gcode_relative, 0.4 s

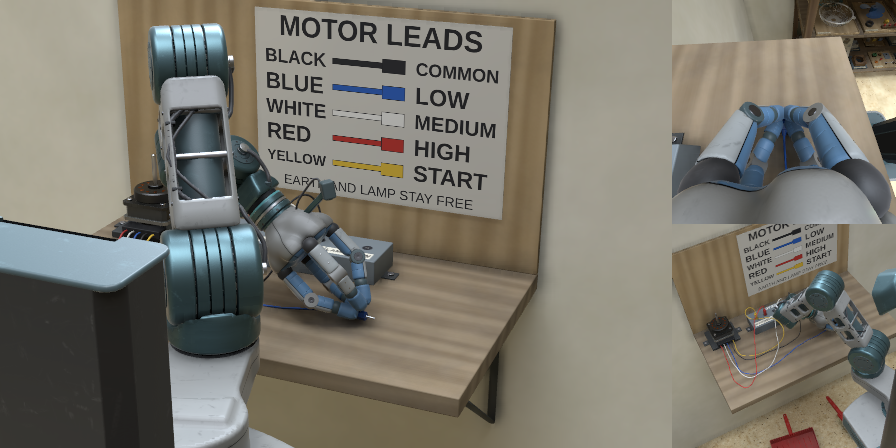R 496 -19 37, -5 -77 -64, -67 50 -54, 5, tips 0 -10 159, 10 0 159, 0 14 161, -15 0 160. Camera -833 -554 719, 86 36 -37, 39 -92 0

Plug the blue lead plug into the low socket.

G91 G1 X9.0 Y-0.7 Z31.1 A12.0 B-1.6 C-1.4 S0.0
M100 (thumb) 0.0 -1.6 0.1
M100 (index) 1.3 0.0 -0.6
